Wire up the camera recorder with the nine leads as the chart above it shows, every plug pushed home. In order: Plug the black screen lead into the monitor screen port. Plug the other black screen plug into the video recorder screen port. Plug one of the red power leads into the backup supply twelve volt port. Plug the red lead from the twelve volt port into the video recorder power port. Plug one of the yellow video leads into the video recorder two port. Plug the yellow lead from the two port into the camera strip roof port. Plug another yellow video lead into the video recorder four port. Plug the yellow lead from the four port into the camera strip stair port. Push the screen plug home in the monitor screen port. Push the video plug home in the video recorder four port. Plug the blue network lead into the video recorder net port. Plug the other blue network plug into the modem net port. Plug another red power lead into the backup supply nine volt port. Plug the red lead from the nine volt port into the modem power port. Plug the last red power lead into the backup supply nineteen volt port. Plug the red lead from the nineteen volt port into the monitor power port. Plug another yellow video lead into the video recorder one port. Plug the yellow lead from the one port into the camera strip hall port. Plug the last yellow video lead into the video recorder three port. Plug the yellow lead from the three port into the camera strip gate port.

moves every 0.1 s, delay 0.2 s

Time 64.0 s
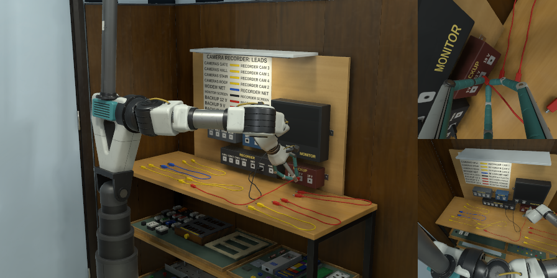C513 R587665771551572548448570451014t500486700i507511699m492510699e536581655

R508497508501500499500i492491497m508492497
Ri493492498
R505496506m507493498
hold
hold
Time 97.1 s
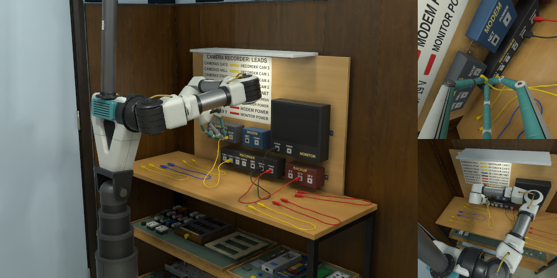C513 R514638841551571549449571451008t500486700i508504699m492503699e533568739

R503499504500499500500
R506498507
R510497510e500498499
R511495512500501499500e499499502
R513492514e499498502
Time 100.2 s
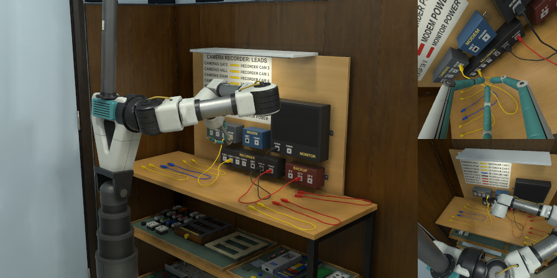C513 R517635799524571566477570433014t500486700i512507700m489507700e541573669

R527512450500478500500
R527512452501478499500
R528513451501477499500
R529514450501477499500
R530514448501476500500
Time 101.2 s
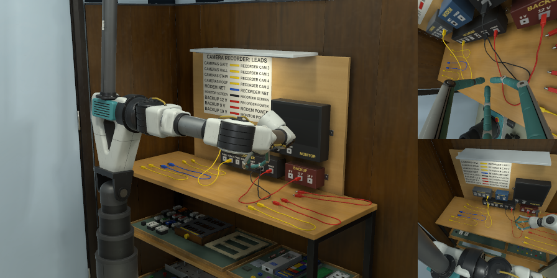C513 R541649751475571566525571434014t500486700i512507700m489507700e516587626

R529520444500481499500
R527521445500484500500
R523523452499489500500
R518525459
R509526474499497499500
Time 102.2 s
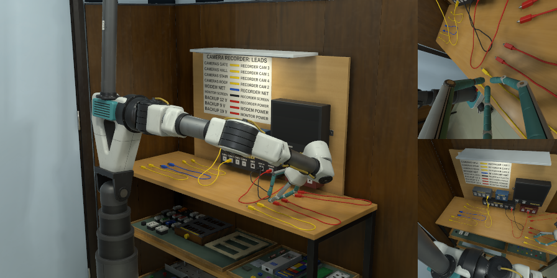C513 R556669718455571554546571446014t500486700i512507700m489507700e519588629

hold
hold
R493503509500501500500
R487508517
R483513522500501501500
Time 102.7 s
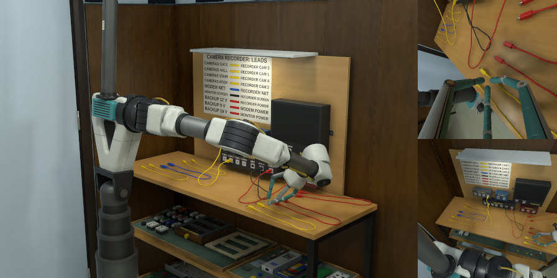C513 R556671718455571554546570446014t500486700i512507700m489507700e519589629

R484516521
R488516516500501500500
R491514510
R495508505
hold
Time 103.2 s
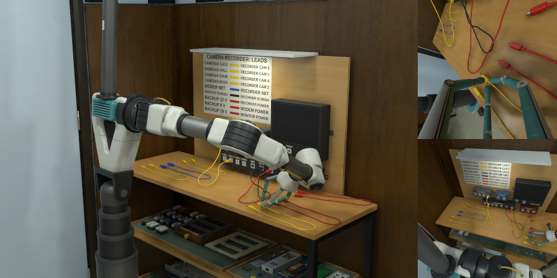C513 R550677726455571555544571445014t500486700i512507700m489507700e521590631

R498501501
Rm499503501
Ri502504501m499504501
Rm498504501
Ri495499501m505499501
Ri487495496m513495496
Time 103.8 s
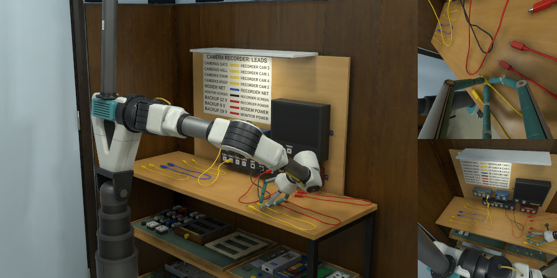C513 R550678727455571555544571445012t500486700i511505699m489504699e521590631

Ri488496496m512496496
Ri492499497m509499497
Ri492501498m509501498
Rm508501498
Ri492501498m508501498
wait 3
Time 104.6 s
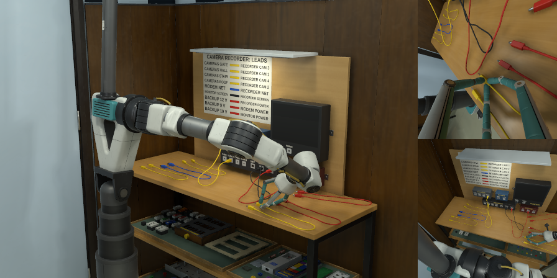C513 R549679727455571555544571445007t500486700i508502699m492502699e521590631

R499489500
R498478500
R496465504500503500500
R492458509500506500500
R484457523500511500500
R476460536500516500500
R469467546501520501500
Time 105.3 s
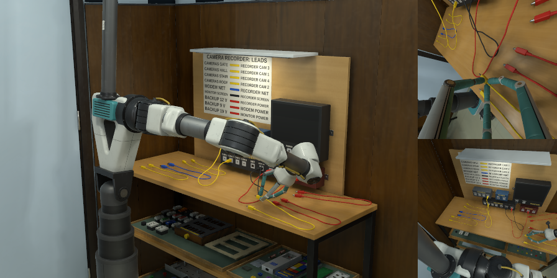C513 R549669729457571556543571443007t500486700i508504699m492503699e519588628

R467473549501522500500
R467479550501523500500
R468482549500524500500
R468485548500524501500
R469485547501524501500
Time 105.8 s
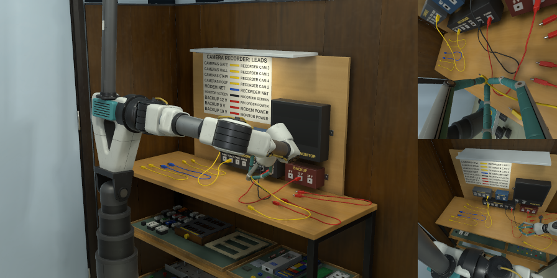C513 R537655750478571567522570433007t500486700i508504699m492504699e514586624

R470487544501523501500
R471488542501522500500
R473489541500521500500
R475490541500521500500e535499547
R476491543500522500500e541494559
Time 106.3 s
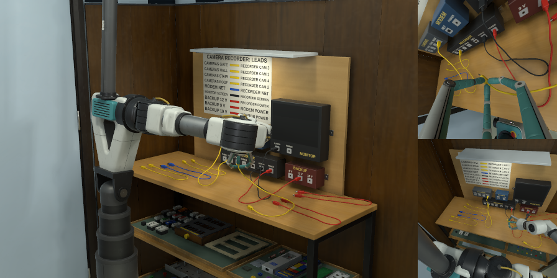C513 R526650770502571571498571429007t500486700i508504699m493504699e523587633

R475492546500523500500e544493577
R475493550500524500500e543495596
R475495554500525500500
R478501556500525500500
R483511558500525500500
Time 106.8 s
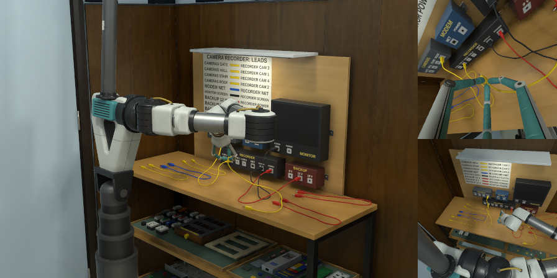C513 R516647790525571566475570434007t500486700i508504699m493504699e542585671

R493523554500524500500
R506535546500522499500e492525576
R519540536500518499500e491525548
R526536530501512499500e493520525
R528526526
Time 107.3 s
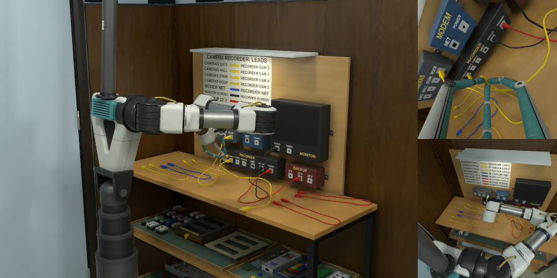C513 R514654811545571554454570445008t500486700i508504699m493504699e544592709

R525514523
R519507518500500500500
R513502513
R507500508
R503499504
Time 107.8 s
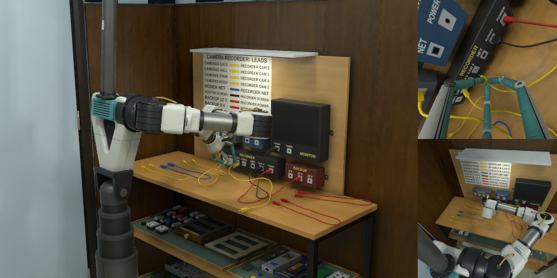C513 R526665823551571549449571451008t500486700i508504699m493504699e541598717

R500499502
hold
hold
hold
hold
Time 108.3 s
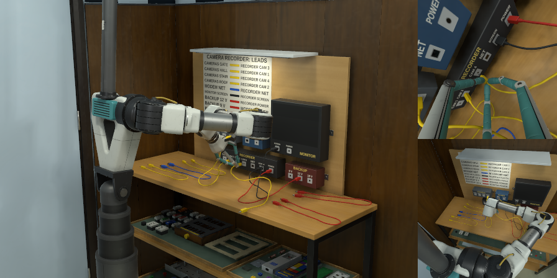C513 R528666825550571549449571451008t500486700i508504699m493504699e541598717

hold
hold
hold
R499500501500503500500
R498501502500504500500
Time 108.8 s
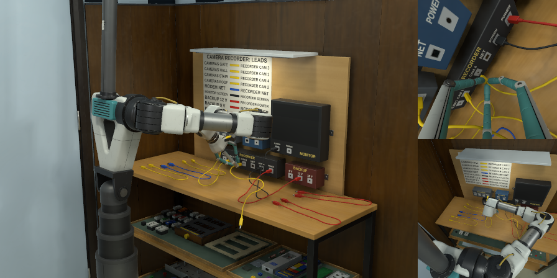C513 R528666825550571549449571451008t500486700i508504699m493504699e541598717

R498501502500504500500
R499500502
R503499504
R506499507
R509497510
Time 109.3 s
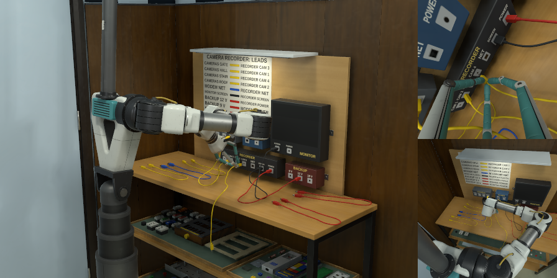C513 R528666826552571547447571453008t500486700i508504699m493504699e541599720

R511495512500500499500
R514492514
R515491515e500493504
R513492512
Ri492489497m507490497
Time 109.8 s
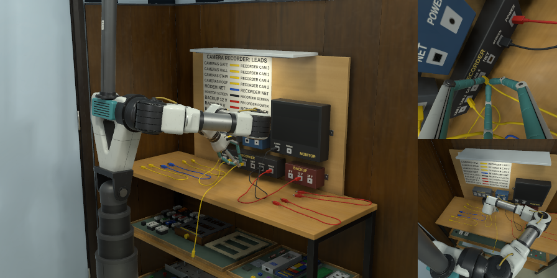C513 R532665829552571547447570452013t500486700i508510699m493510699e540598721

Ri491491497m507490497
Ri493492497
hold
hold
hold
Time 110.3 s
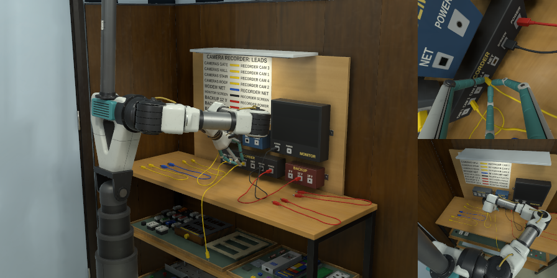C513 R533664831552572547447570452018t500486700i509514700m493514699e540596722

hold
hold
hold
hold
hold
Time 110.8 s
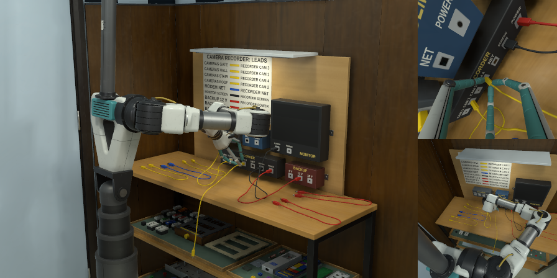C513 R533664831552572547447570452018t500486700i509514699m493514699e540596722

hold
hold
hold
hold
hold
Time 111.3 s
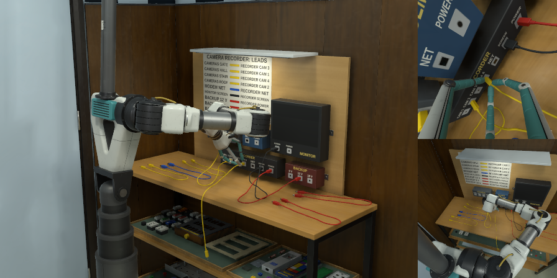C513 R533664831552572547447570452018t500486700i509514699m493514699e540596722

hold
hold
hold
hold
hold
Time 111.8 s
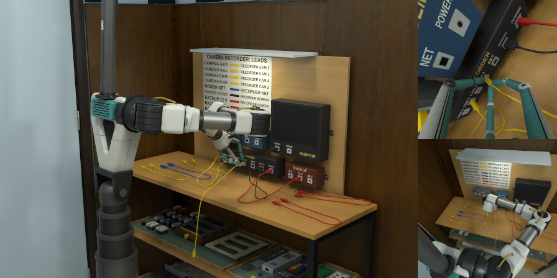C513 R533664831552572547447570452018t500486700i509514699m494514699e540596722

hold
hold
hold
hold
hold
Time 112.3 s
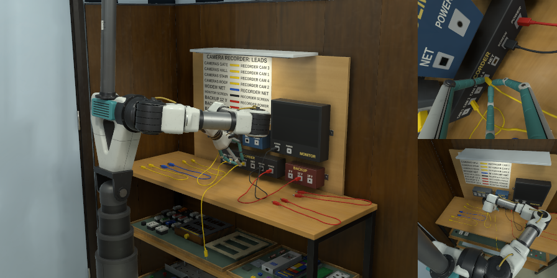C513 R533664831552572547447570452018t500486700i509514699m494514699e540596722

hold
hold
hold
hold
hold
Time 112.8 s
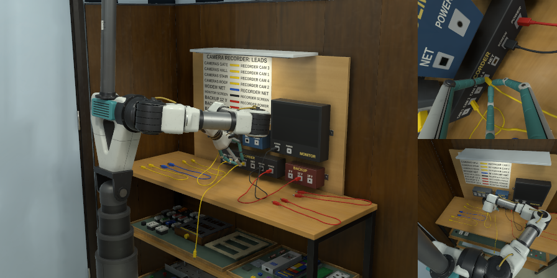C513 R533664831552572547447570452018t500486700i509514699m494514699e540596722

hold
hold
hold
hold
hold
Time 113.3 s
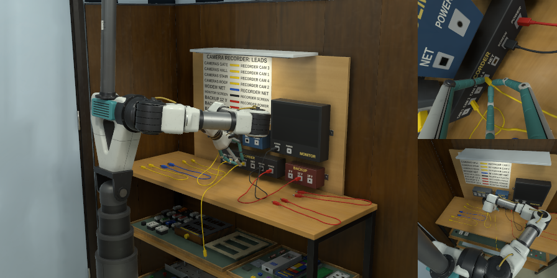C513 R533664831552572547447570452018t500486700i509514699m494514699e540596722

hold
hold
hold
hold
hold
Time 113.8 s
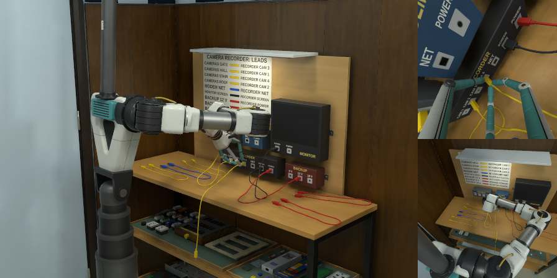C513 R533664831552572547447570452018t500486700i509514699m494514699e540596722

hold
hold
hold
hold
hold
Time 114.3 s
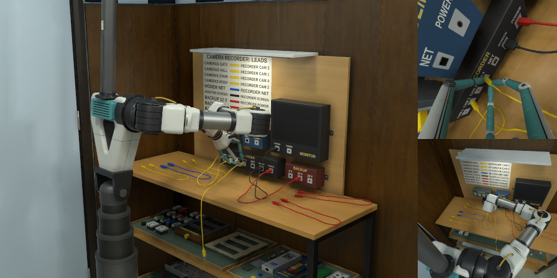C513 R533664831552572547447570452018t500486700i509514699m494514699e540596722

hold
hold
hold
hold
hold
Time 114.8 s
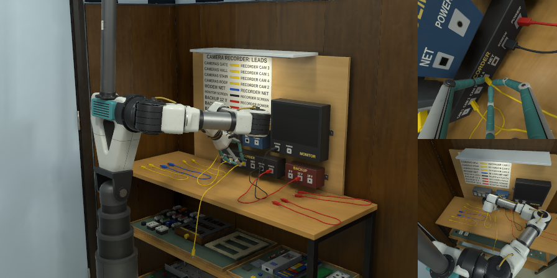C513 R533664831552572547447570452018t500486700i509514699m494514699e540596722

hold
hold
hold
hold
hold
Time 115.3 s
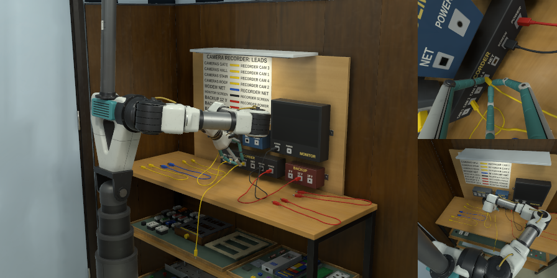C513 R533664831552572547447570452018t500486700i509514699m494514699e540596722

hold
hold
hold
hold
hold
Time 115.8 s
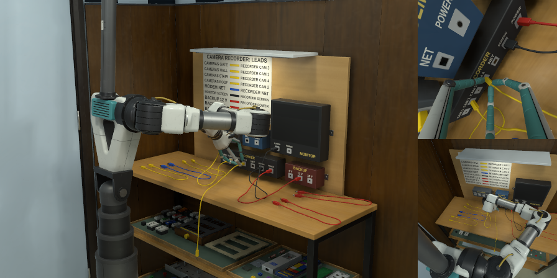C513 R533664831552572547447570452018t500486700i509514699m494514699e540596722

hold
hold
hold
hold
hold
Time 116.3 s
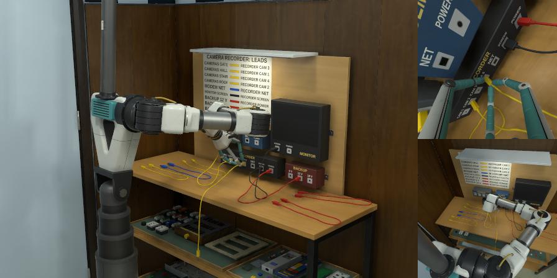C513 R533664831552572547447570452018t500486700i509514699m494514699e540596722

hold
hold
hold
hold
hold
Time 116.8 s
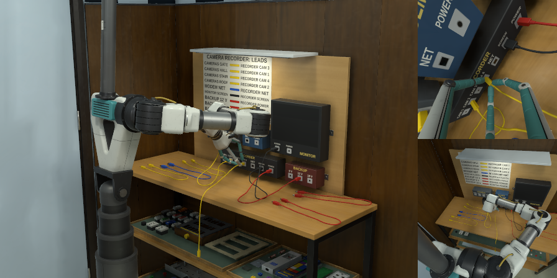C513 R533664831552572547447570452018t500486700i509514699m494514699e540596722

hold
R503499502t500496500i505496500m492498500
R500501499t500495500i508496500m490498500
R496502496i509496500m489497500
R490502491i505497500m494497500
R486494487500497500500t500499500i501499500m499498500
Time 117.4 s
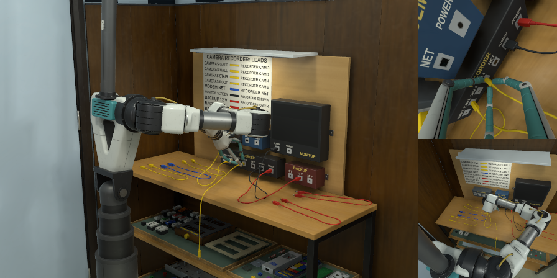C513 R534664831553571547447571453022t500483699i514511700m487512699e540597722

R485488485499494501500i499500500
R486485483497489502500m502500500
R487487483496484503500i499500500
R489489483496481503500
R490490484495480503500
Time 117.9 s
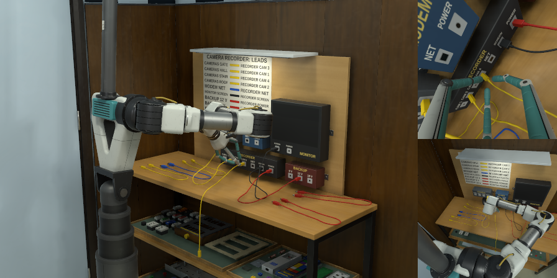C513 R528662825547572550451569447026t500481700i517510699m483510699e543594714

R491491485495480503500e505488465
R492492486495479503500e504486465
R493493486495479503500e502489468
R493494486494480503500
R493495487494480503500
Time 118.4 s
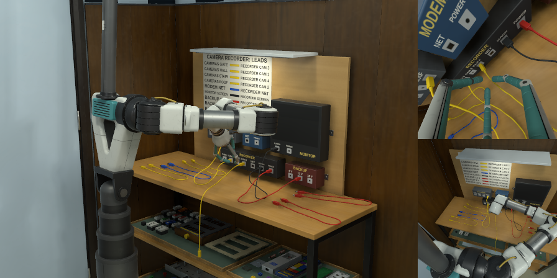C513 R523658819527578556467563429025t500481700i517509699m484510699e545589699

R493495488494480502500
R494496488494479501500
R494496488494479501500
R494497488494479501500
R494497488495480500500
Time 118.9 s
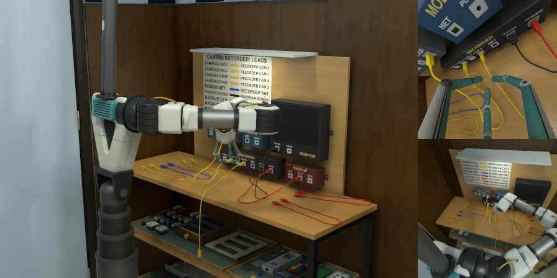C513 R520657813508584554490554417025t500481700i517509699m484510699e545587690

R494498488495480500500
R494498488494480499500
R494499488494479499500
R493499489494479499500e500499500
R493500488494480499500
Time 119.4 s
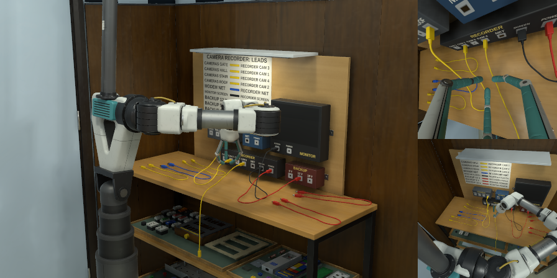C513 R517657806492588546517547413025t500481700i517509699m484510699e545588688

R493500488494480498500
R493501488494480497500
R493501487495479497500
R492501487495480497500
R492502486495480496500
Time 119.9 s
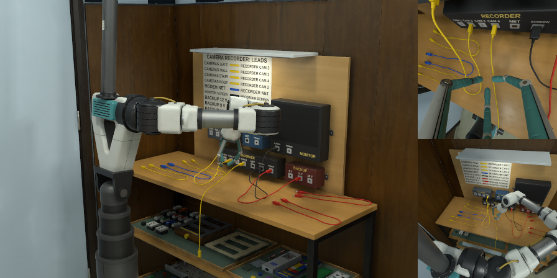C513 R513658800482592534545538419025t500481700i517509699m484510699e545587689

R491504486495480496500
R491506485495480496500
R490509485495480496500
R489512485496481496500
R488517488497487497500
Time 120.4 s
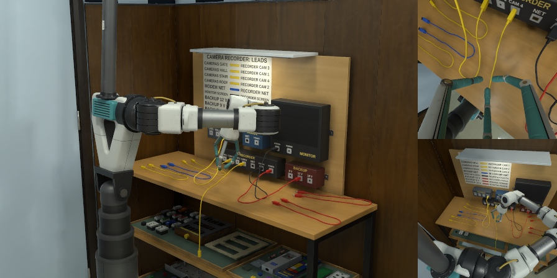C513 R510660793478595521570530435025t500481700i517509699m484510699e545587692

R489521491e500506498
R493523495e500506497
R496523498
R498523500
R499524500
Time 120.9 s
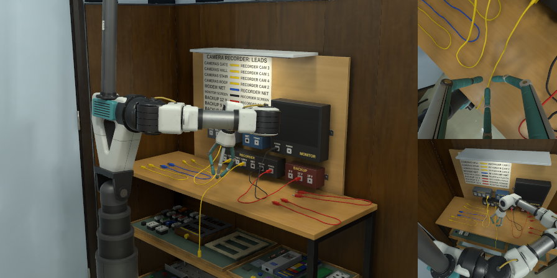C513 R507669788479597515579526445025t500481700i517509699m484510699e545590693

R499521500
R499516500
R499509500
hold
R498502500
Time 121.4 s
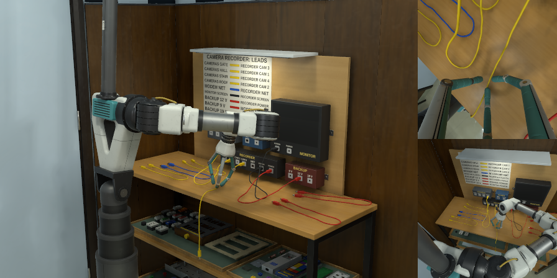C513 R507678788479597514579526445025t500481700i517509699m484509699e545594693

Rm498501502
hold
Rt500501500i499501500m498502502
Rt500505500i496499500m502499501
Rt500505500
Rt500505500i496498500m503499501
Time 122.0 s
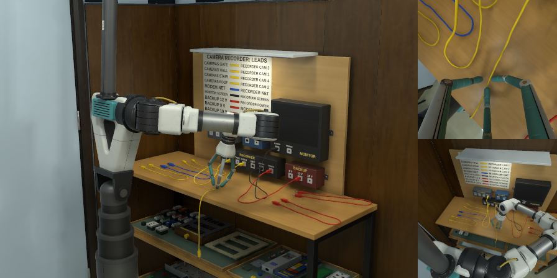C513 R507678788479597514579526445024t500482700i516509699m485508698e545594693

Rt500505500i496498500
Rt500505500i496498500m499501501
Rt500505500i496498500
Rt500505500i496498500
Rt500505500i496497500m499501501
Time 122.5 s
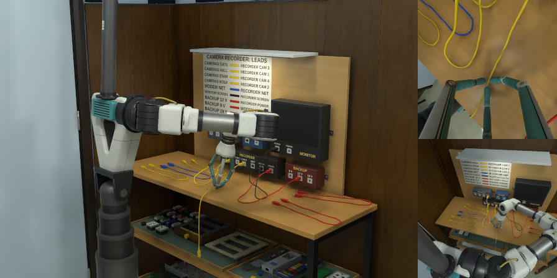C513 R507678788479597514579525445012t500491700i510506699m486508698e545594693

Rt500505500i496497500m498502501
Rt500505500i496497500
Rt500506499i495497499
Rt500505499i494496499
Rm498502501
Ri494495499
Ri493495499
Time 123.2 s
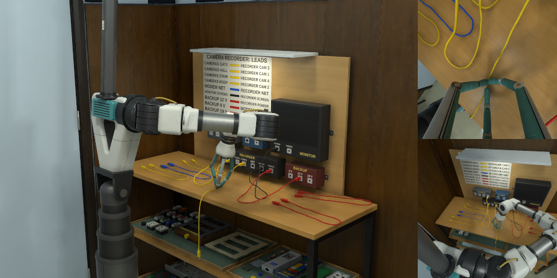C513 R507678788479597515579526445006t500498701i506505701m484509698e545594693

hold
Ri495496498m499501501
Rt500513495i484489492m511494497
Rt500522490i473483485m523488491
Rt500527486i467479480m529484487
Rt500526487i467478481m521489490
Rm519489491
R498501499500500500500
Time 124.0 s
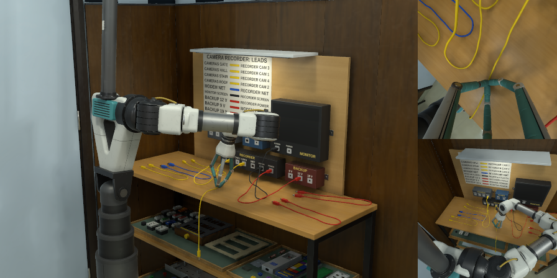C513 R507678789479597515579526445000t500500699i503506700m494503695e545594693

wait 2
Rt500524489i471478483m518490492
Rt500510494i484486490m509495497
Rt500490499i504497497m495503502
Rt500479500i515504499m488507504
Rt500480501i515506501m488508504
Rt500487501
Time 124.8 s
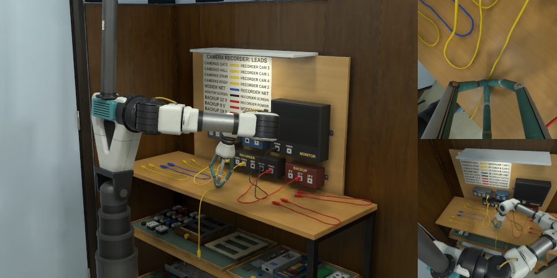C513 R507679788479597515579526445008t500489698i508505697m489506697e545594693

R499500499t500497500i507504502m494504502
Ri507504502m494504502
Rt500501500
Ri507505502m494505502
R499501500m494505502
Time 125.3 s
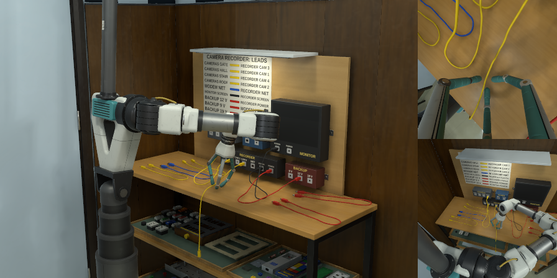C513 R506678788479597515579526445027t500478699i517509699m483509698e545594693

Ri506505502m494505502
hold
Rm494505503
Ri506505503m494505503
hold
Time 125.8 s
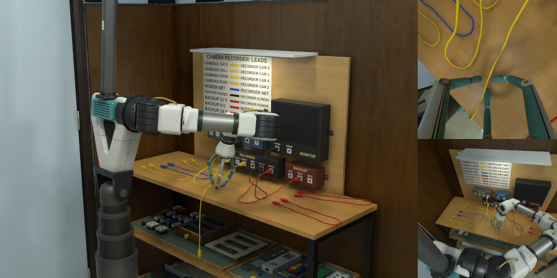C513 R506678788479597515579526445030t500478699i519511699m482510699e545594693

hold
R497502501495500494500i503503502m497503502
R495503502492500488500t500504500i496498500m504499500
R495502502492500489500i495498500m505498500
R497502501t500504501
R499502500498500498500t500504500i495498500m505498500
